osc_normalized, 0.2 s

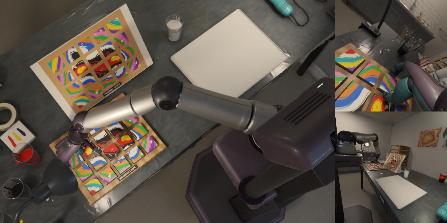R 389 619 32, 0 0 -100, -14 99 0, 45, tips 15 16 124, 24 76 126, 7 76 126, -10 42 56, -22 42 51. Base. Camera -64 463 1448, 29 -17 -94, -51 -86 0

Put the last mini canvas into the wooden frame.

[0.000, 0.000, 0.000, 0.000, 0.000, 0.000, 0.36, -0.009, -0.063, 0.003, 0.000, 0.045, 0.003, 0.001, 0.039, 0.005, 0.000, 0.000, 0.000, -0.003, 0.005, -0.008, 0.000, 0.000, 0.000]
